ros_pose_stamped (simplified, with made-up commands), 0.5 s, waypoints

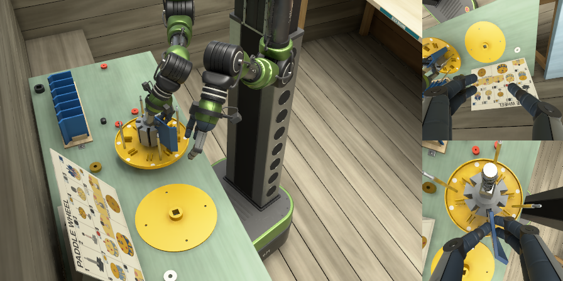R 344 -5 190, -12 -24 -96, -99 -2 13, 1, tips 0 -9 145, 12 9 147, -12 9 146. L 445 301 391, 26 -23 -94, 64 77 0, 52, tips 0 35 145, 12 -34 146, -12 -34 147. Base. Camera 932 955 1230, -45 -54 -71, -76 65 -1
right_pose: {position: {x: 0.3437, y: -0.0055, z: 0.1903}, orientation: {x: 0.714, y: -0.687, z: 0.040, w: 0.131}}
right_gripper: {position: 0.0008}
right_thumb: {thumb_x: 0.0000, thumb_y: -0.0091, thumb_z: 0.1449}
right_index: {index_x: 0.0115, index_y: 0.0087, index_z: 0.1465}
right_middle: {middle_x: -0.0115, middle_y: 0.0088, middle_z: 0.1465}
left_pose: {position: {x: 0.4451, y: 0.3006, z: 0.3913}, orientation: {x: 0.337, y: 0.925, z: -0.062, w: 0.165}}
left_gripper: {position: 0.0522}
left_thumb: {thumb_x: 0.0000, thumb_y: 0.0350, thumb_z: 0.1454}
left_index: {index_x: 0.0115, index_y: -0.0343, index_z: 0.1460}
left_middle: {middle_x: -0.0115, middle_y: -0.0343, middle_z: 0.1468}
base: {forward: 0.0000, left: 0.0000, turn_left: 0.000}

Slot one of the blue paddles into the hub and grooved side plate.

right_pose: {position: {x: 0.3434, y: -0.0078, z: 0.1600}, orientation: {x: 0.714, y: -0.687, z: 0.040, w: 0.129}}
right_gripper: {position: 0.0000}
right_thumb: {thumb_x: 0.0000, thumb_y: 0.0109, thumb_z: 0.1349}
right_index: {index_x: 0.0115, index_y: -0.0113, index_z: 0.1365}
right_middle: {middle_x: -0.0115, middle_y: -0.0102, middle_z: 0.1365}
left_pose: {position: {x: 0.4449, y: 0.3005, z: 0.3914}, orientation: {x: 0.337, y: 0.925, z: -0.061, w: 0.165}}
left_gripper: {position: 0.0525}
left_thumb: {thumb_x: 0.0000, thumb_y: 0.0346, thumb_z: 0.1456}
left_index: {index_x: 0.0115, index_y: -0.0347, index_z: 0.1461}
left_middle: {middle_x: -0.0115, middle_y: -0.0341, middle_z: 0.1468}
